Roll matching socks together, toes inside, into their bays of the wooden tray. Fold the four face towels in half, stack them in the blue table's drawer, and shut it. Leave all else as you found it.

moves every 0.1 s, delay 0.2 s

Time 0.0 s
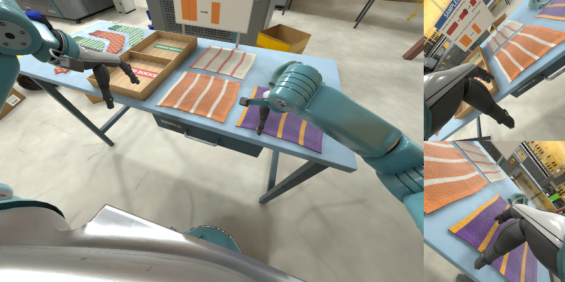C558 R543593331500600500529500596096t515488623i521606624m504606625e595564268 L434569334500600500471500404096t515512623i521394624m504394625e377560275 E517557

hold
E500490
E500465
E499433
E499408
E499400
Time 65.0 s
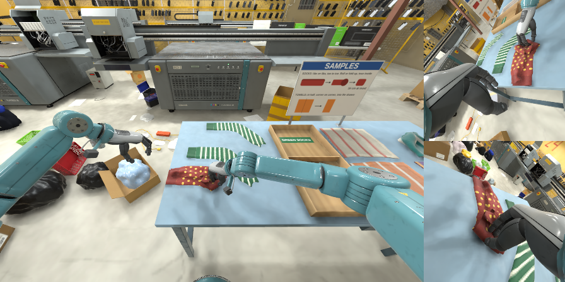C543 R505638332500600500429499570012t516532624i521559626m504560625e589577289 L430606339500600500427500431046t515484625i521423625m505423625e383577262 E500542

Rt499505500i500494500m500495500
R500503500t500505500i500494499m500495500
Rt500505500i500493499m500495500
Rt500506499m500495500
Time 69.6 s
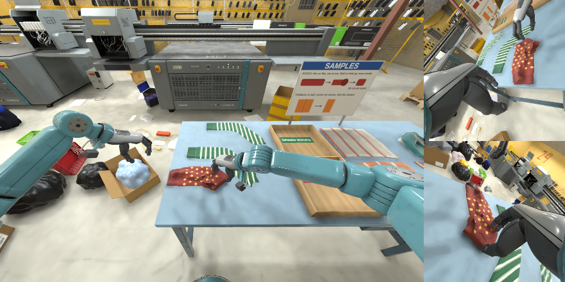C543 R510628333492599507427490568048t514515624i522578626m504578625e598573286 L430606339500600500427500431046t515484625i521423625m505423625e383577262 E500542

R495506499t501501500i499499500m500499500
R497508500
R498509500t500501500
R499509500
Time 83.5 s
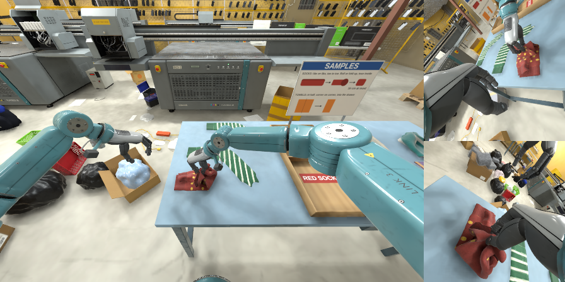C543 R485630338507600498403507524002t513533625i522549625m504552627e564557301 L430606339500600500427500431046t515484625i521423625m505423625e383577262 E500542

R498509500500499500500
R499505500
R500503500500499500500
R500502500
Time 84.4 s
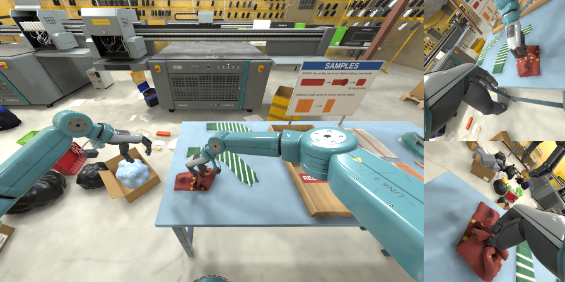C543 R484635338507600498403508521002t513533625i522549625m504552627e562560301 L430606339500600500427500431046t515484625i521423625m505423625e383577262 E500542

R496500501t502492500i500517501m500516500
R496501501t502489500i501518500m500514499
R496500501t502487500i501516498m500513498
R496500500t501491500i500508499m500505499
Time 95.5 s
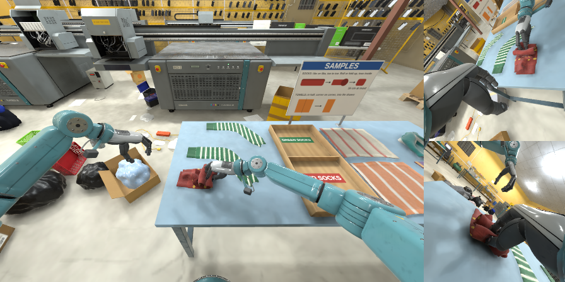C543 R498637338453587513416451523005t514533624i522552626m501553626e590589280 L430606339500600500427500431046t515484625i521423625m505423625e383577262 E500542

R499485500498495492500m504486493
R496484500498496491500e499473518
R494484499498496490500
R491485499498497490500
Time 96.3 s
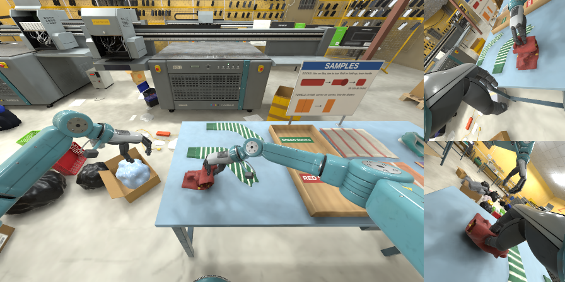C543 R497627337475597504404474513004t514532625i522551626m501552626e586571293 L430606339500600500427500431046t515484625i521423625m505423625e383577262 E500542

R484495499499499492500
R483496499499499492500
R482498498499499492500
R482500498499500492500m504487493
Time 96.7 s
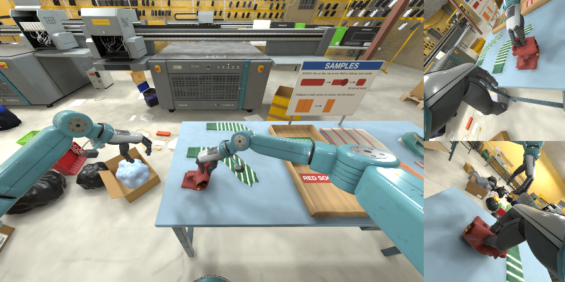C543 R490625336487599502402486511004t514532625i521550626m501552626e578565297 L430606339500600500427500431046t515484625i521423625m505423625e383577262 E500542

R483501499499500492500
R483503499499500493500
R483505499499500493500e473492504
R484506498500500493500
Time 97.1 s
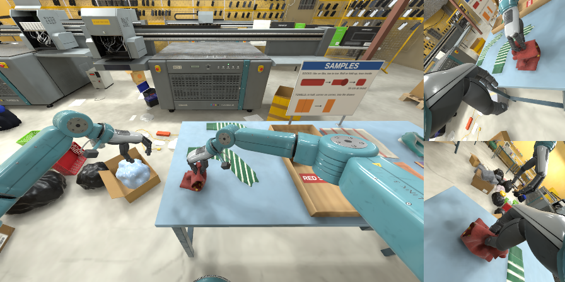C543 R483625335498600500401498511004t514531625i521550626m501551626e567562300 L430606339500600500427500431046t515484625i521423625m505423625e383577262 E500542

R484506498500500494500
R486509498499500494500
R488511499499500495500
R491512499500500496500
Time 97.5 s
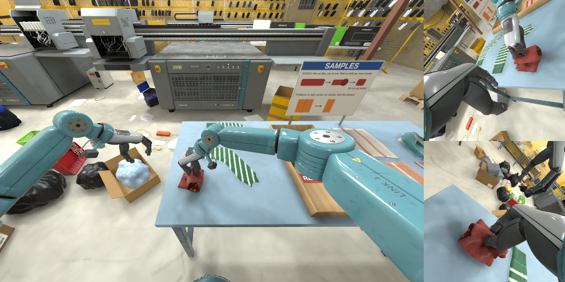C543 R477627335507600499401507511004t514531625i521550626m501551626e559560301 L430606339500600500427500431046t515484625i521423625m505423625e383577262 E500542

R494512499500500497500
R496510500e491510496
R498507500500500499500e495510497
hold
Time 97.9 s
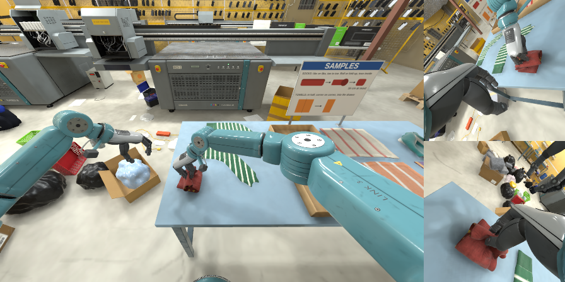C543 R474632334513599498402513511004t514531625i521550626m501551625e550562299 L430606339500600500427500431046t515484625i521423625m505423625e383577262 E500542

R500501500
hold
hold
R499501500t505540482i496475486
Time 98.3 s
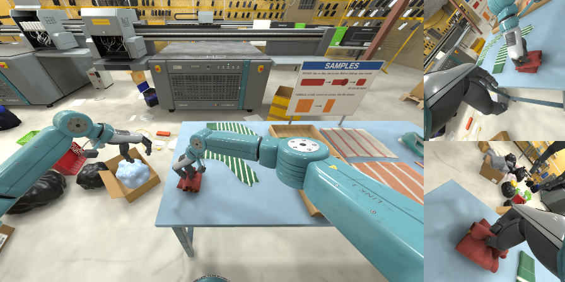C543 R473633334514599498402514511004t514531625i521550626m501551625e549564299 L430606339500600500427500431046t515484625i521423625m505423625e383577262 E500542

R497501500t504529489i498486493m503495496e497505498
R497500500t502509497i500506500m502506499e496506498
R497500500t500496499i499511499m501514500e496505498
R497500500t500494499i499515499m502515499
R497501500t500492500i498515498m502513499
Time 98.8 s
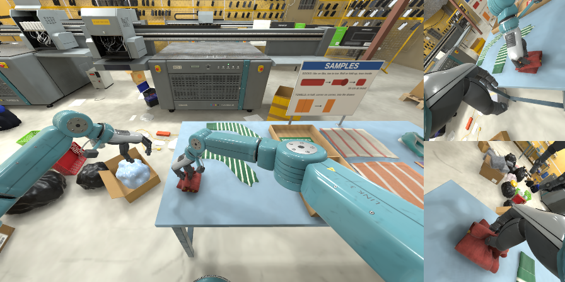C543 R472634334514599498402514511007t515533624i523555626m503556625e548566298 L430606339500600500427500431046t515484625i521423625m505423625e383577262 E500542

R497500501t500494500m501506500
R497500501t500498500i500503500m500501500
R497500501t500503500i500502501m500501501
R497500500t501511499i500497501m500499500
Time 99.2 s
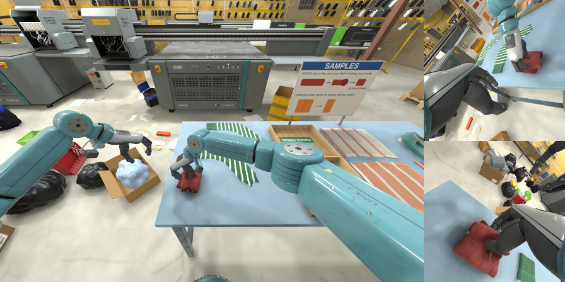C543 R471634334514599498402514511030t515525624i520570624m504569625e546567298 L430606339500600500427500431046t515484625i521423625m505423625e383577262 E500542

Rt501519496i500492499m500497499
R499500500t502523493i500486497m500494498
Rt501515495i500490497
Rt500504499i500497499m500497500
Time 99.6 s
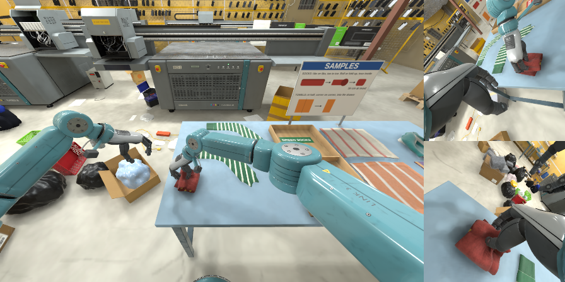C543 R470634334514599498402514511014t516537622i521566625m504567624e545567297 L430606339500600500427500431046t515484625i521423625m505423625e383577262 E500542

Rt500499501i500499500m500499501
Rt500498501i500501500
R500499500t500497501
R500496500t500497501i500501500
R501491500500499501500t500497501i500501501m500501500
R501486500500499502500t500497501
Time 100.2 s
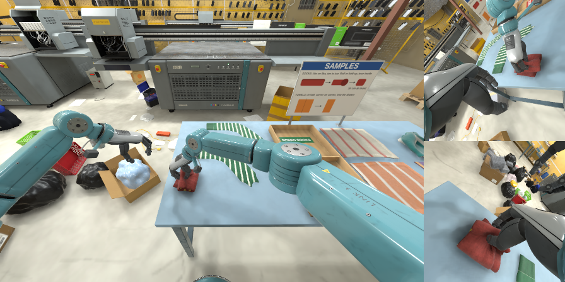C543 R470634334514599498402514511011t516539622i521564624m504565625e545566297 L430606339500600500427500431046t515484625i521423625m505423625e383577262 E500542

R501482500501500503500i500501501
R504480500501500504500i500501500
R507481500500500505500t500499501
R510484499500500506500
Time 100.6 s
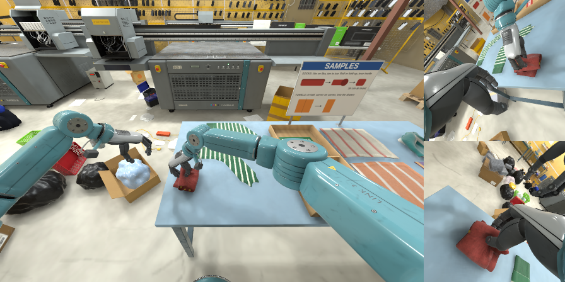C543 R470628334512599499401512511016t516535623i521566625m504566625e548564299 L430606339500600500427500431046t515484625i521423625m505423625e383577262 E500542

R512487498501500506500t499492500i500501500m500501500
R510491499501500505500t500492500
R506496500
hold
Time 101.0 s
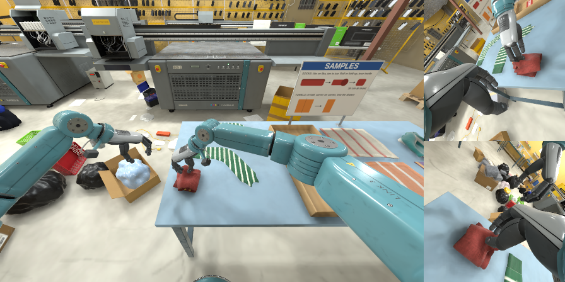C543 R474620334502600500401502511020t515531624i521567625m504566625e560563300 L430606339500600500427500431046t515484625i521423625m505423625e383577262 E500542

Rt500499500
R500500500
Rt500495500i500505500m500505500
Rt500490500i500510500m500511500
Rt500485500i500515500m500516500
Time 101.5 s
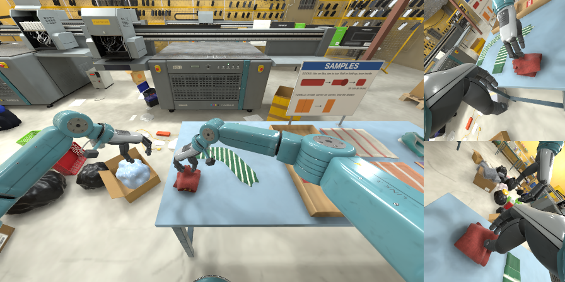C543 R475620334501600500401501510026t515526624i521567625m504567625e561563300 L430606339500600500427500431046t515484625i521423625m505423625e383577262 E500542

Rt500482500i500517500m500518500
Rt500481500i500518500m500518500
Rt500481500i500518500m500518500
Rt500483499i500514500m500518500
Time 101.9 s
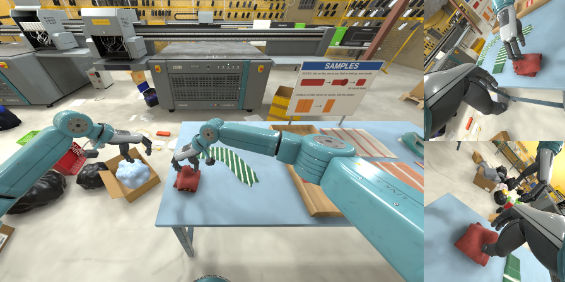C543 R475620334501600500401501510060t515510624i521585625m504585625e561563300 L430606339500600500427500431046t515484625i521423625m505423625e383577262 E500542

Rt500487499i500509500m500513500
Ri500507499
hold
hold
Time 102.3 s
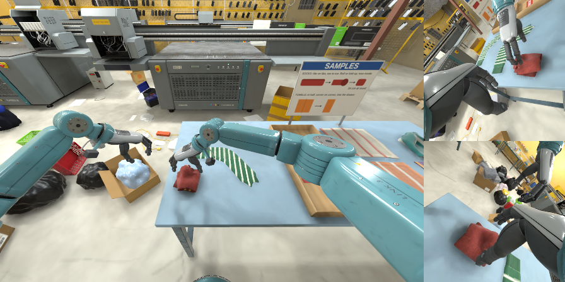C543 R475620334501600500401501510096t515491624i521602625m504604625e561563300 L430606339500600500427500431046t515484625i521423625m505423625e383577262 E500542

hold
hold
hold
hold
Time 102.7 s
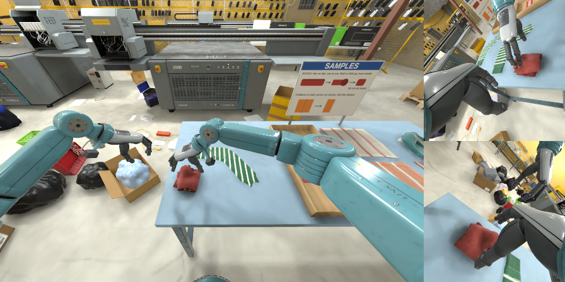C543 R475620334501600500401501510096t515488623i521605624m504606625e561563300 L430606339500600500427500431046t515484625i521423625m505423625e383577262 E500542

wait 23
R498504500
R497509500500499501500
R495514500500498501500
R495517500500498501500
R496519499
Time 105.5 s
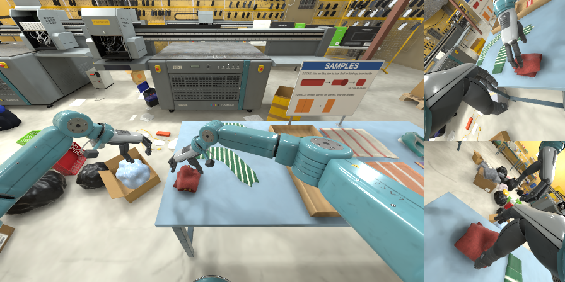C543 R474623334500600500400500509096t515488623i521605624m504606625e559565299 L430606339500600500427500431046t515484625i521423625m505423625e383577262 E500542

R498519499500499500500
R499519500
R500519500
R500518500
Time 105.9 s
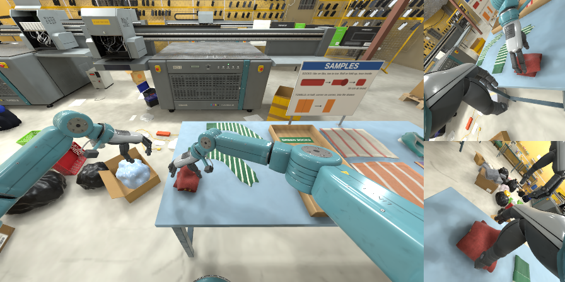C543 R473630334500600500400500507096t515488623i521605624m504606625e557569298 L430606339500600500427500431046t515484625i521423625m505423625e383577262 E500542

R500516500
R500513500
R500508500
R500504501
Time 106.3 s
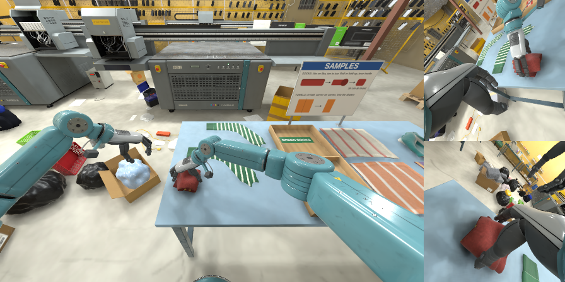C543 R473639334500600500400500507096t515488623i521605624m504606625e554574296 L430606339500600500427500431046t515484625i521423625m505423625e383577262 E500542

hold
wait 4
R500501500
R500502500
R500502500
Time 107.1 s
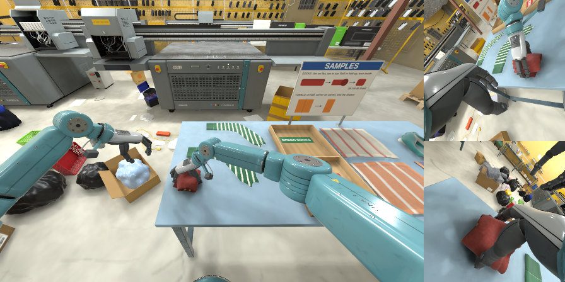C543 R473640334500600500400500508096t515488623i521605624m504606625e554575296 L430606339500600500427500431046t515484625i521423625m505423625e383577262 E500542

R500502500
hold
R500501500
hold
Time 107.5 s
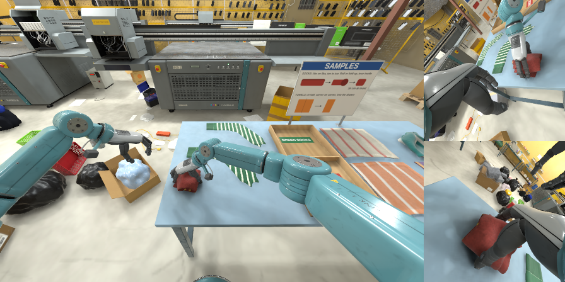C543 R473640334500600500400500508096t515488623i521605624m504606625e554575295 L430606339500600500427500431046t515484625i521423625m505423625e383577262 E500542

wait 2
Rt500509501i500496501m500496500
R500501500t500515501i500490501m500490500
R500502500t500516501i500488501m500488500
Rt500513500m500488500
Rt500514500i500490499m500488500
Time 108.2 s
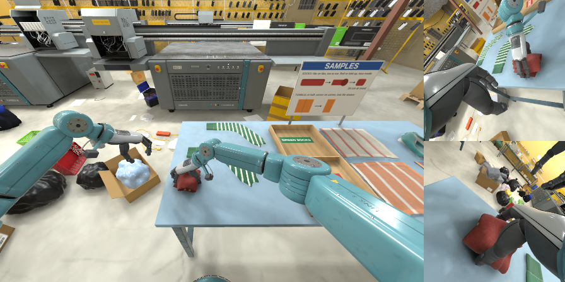C543 R472640334500600500400500508086t515498624i521599626m504600625e554575295 L430606339500600500427500431046t515484625i521423625m505423625e383577262 E500542

Rt500514500i500489499m500487500
R501501500t500515500i500489500m500488500
Rt500513500i500488500m500488500
R500502500t500511500i500487500m500488500
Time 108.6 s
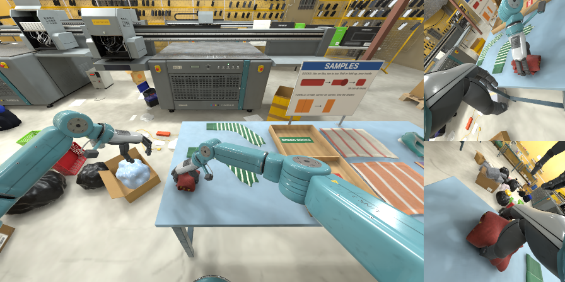C543 R472640334500600500400500508063t515510624i521587625m504589625e553575295 L430606339500600500427500431046t515484625i521423625m505423625e383577262 E500542

Rt500509500i500488500m500488500
Rt500509500i500488500m500488500
Rt500510500i500489500m500488500
R500501500t500510500i500495500m500495500
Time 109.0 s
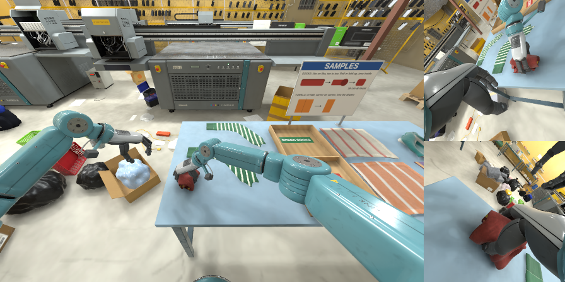C543 R473640334500600500400500508039t515520625i521573625m504575625e553575295 L430606339500600500427500431046t515484625i521423625m505423625e383578262 E500542

Rt500506499i500496500m500495500
R499502500t500502499i500499500m500499500
Rt501506498i500495499m500497499
Rt501511497i500493498m500496499
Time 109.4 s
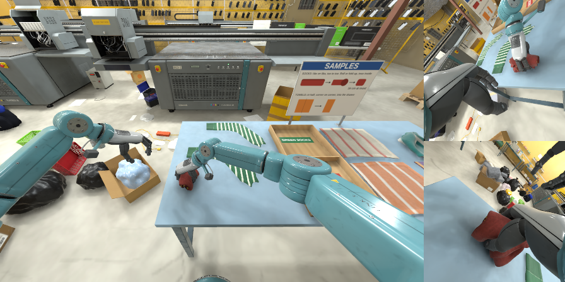C543 R473640334500600500400500507023t515527625i521564626m504565625e554575295 L430606339500600500427500431046t515484625i521423625m505423625e383577262 E500542

R500501500t501513497i500492498
Rm500497499
R500501500t501508498m500497499
Ri499495498
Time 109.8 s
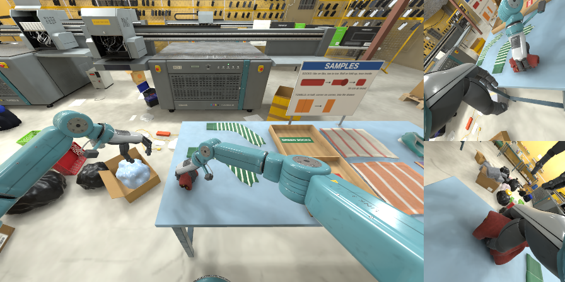C543 R473640334500600500400500508012t515533623i521559624m504562625e554575295 L430606339500600500427500431046t515484625i521423625m505423625e383577262 E500542

hold
R500502500
Ri500496499
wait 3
R500501500t500506499
Rt500505499i500497499
hold
Rt500504499
R500502500t500503500i500498500m500499500
hold
Rt500502500
R501502500t500501500i500498500
hold
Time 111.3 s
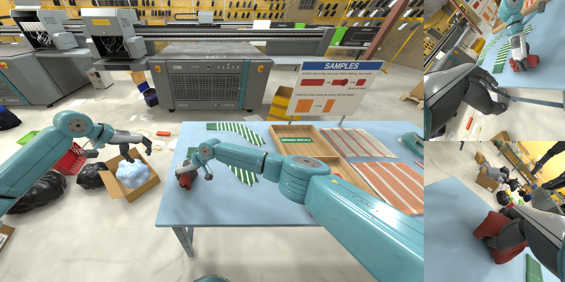C543 R472640334500600500400500508012t515533624i521559625m504562625e553575295 L430606339500600500427500431046t515484625i521423625m505423625e383577262 E500542

Rt500501500i500499500
R501501500t500501500m500499500
Rt500499500
R500502500
hold
hold
hold
R501502500
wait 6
Rt500503500i500498500m500498500
Rt501507498i500496498m500497499
Rt501509498i499494498m500496499
Rt501509498
hold
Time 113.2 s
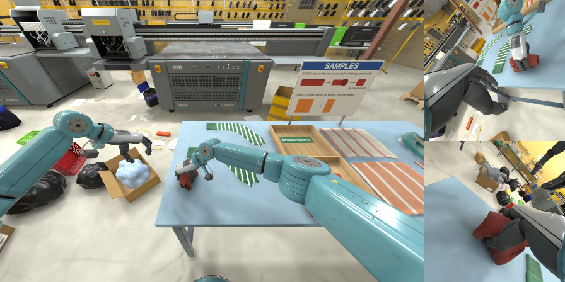C543 R472640334500600500400500508013t515532624i521559625m504561625e554575295 L430606339500600500427500431046t515484625i521423625m505423625e383577262 E500542

hold
Rt501508498
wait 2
R500496500
R500489500
R501480500t501508498
R502475500i500495499
